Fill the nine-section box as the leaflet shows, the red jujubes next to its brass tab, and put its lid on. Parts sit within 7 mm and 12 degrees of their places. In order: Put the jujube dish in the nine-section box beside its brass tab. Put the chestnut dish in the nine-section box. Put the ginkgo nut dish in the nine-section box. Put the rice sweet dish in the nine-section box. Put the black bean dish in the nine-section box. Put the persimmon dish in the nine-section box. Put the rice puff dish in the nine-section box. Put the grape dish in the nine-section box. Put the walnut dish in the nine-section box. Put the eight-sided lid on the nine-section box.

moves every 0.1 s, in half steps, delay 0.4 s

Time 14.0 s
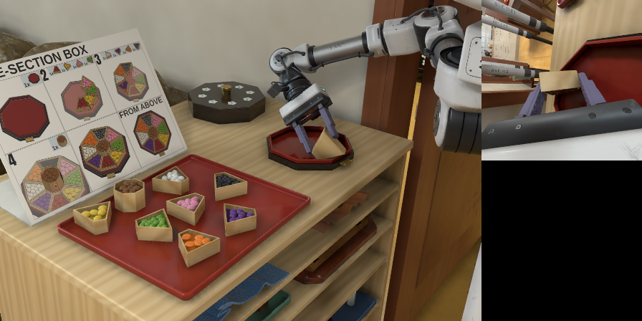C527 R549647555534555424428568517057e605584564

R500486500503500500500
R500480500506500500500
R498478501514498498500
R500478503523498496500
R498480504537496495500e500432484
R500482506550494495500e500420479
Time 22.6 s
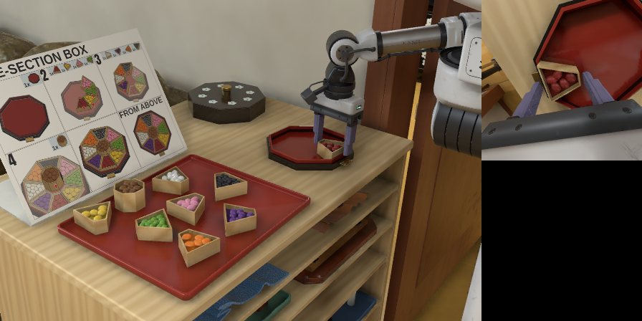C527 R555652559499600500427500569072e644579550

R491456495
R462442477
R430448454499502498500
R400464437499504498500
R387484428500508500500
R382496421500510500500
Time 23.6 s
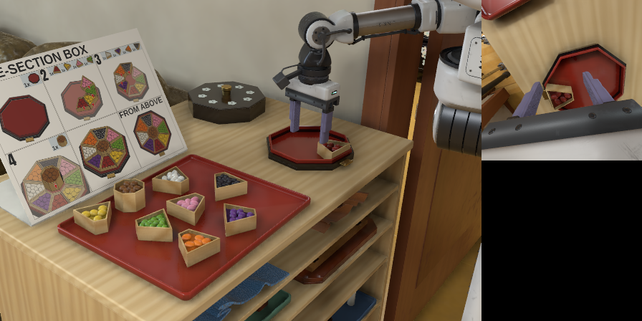C527 R537640548500600500429500571072e626571556

R380500423500512500500
R380500423500510500500
R380500423498510501500
R382500424500510503500
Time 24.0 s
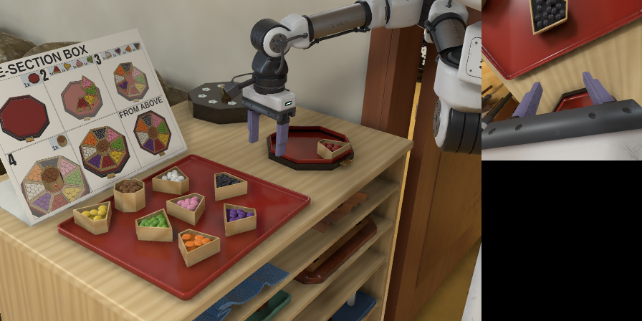C527 R513640532500600500435500576072e598569561

R382502424500510503500
R382502424500510500500
R382502424500512500500
R382502424500512500500
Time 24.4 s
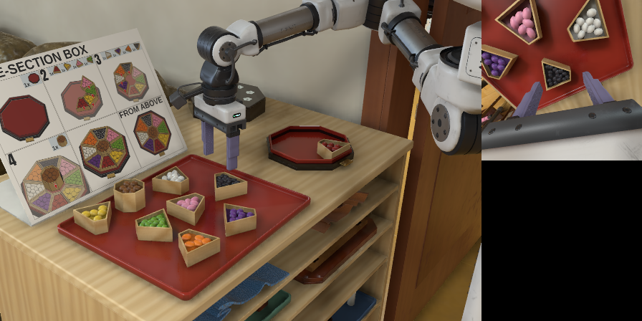C527 R489640517501600500441501581072e569569557

R383504426500510503500
R390510431501508502500
R400516437501506502500
R426522455
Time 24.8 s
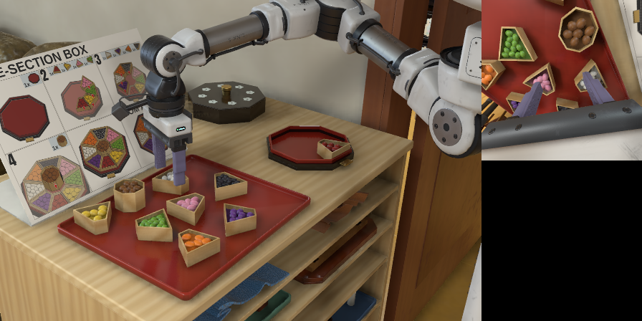C527 R468640504501600499446501584072e544571545

R453526475
R477518491
hold
hold
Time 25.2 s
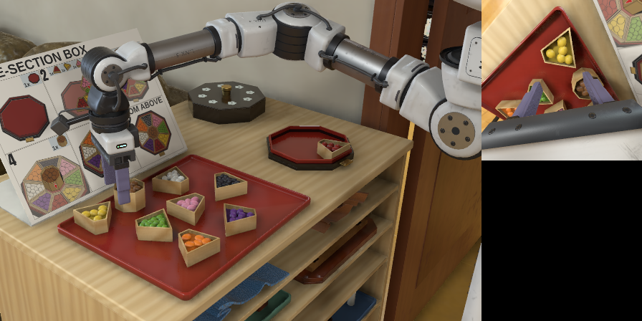C527 R443641487501600500452501588072e524576527

hold
R500500503
hold
R500500503
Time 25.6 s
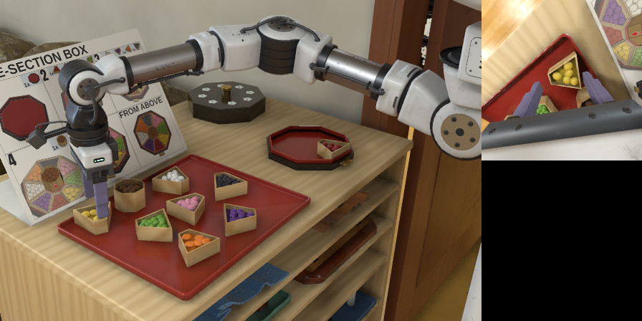C527 R437645483500600500453500588072e519580521

R500500503
hold
hold
hold
R496512501
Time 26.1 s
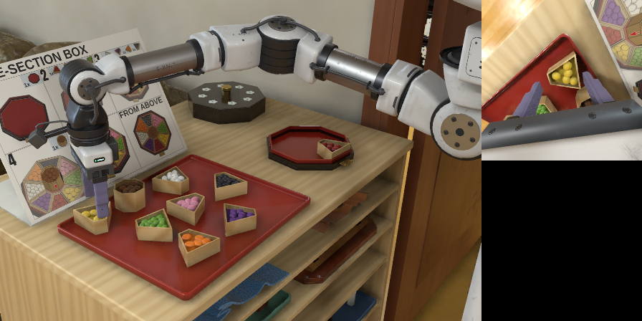C527 R437645484500600500453500588072e519580521

R491522502
R493528501
R497524500
R500522500
R500518500
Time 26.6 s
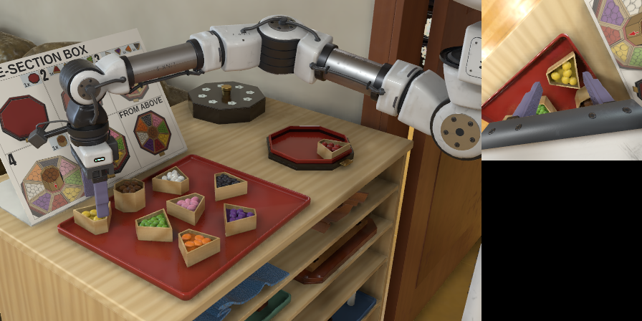C527 R437645484500600500453500588072e519580521

R500512500
hold
hold
hold
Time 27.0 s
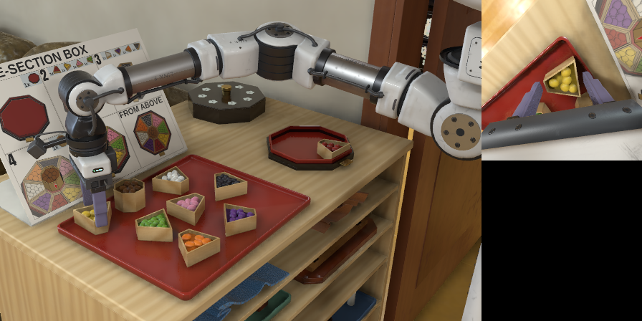C527 R436650484500600500453500588072e518583521

hold
hold
hold
hold
R502500499500500500481
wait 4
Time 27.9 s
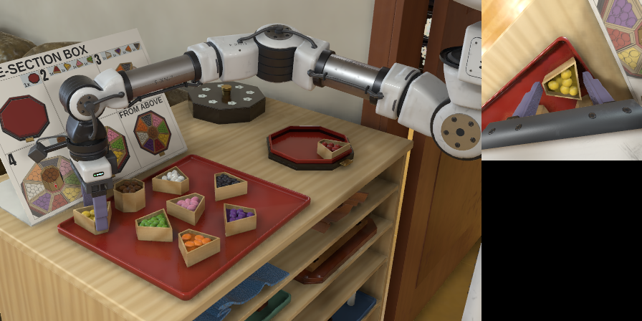C527 R436652484500600500453500588072e518584521

hold
R500488500
R500468500
R509440508
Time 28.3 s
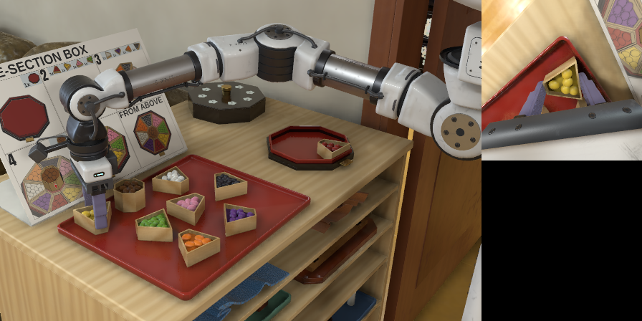C527 R436652484500600500453500588057e518584521

R529420522500504500500
R560424544500512500500
R590446563499526498500
R608474576499540498500
R615490581499554498500
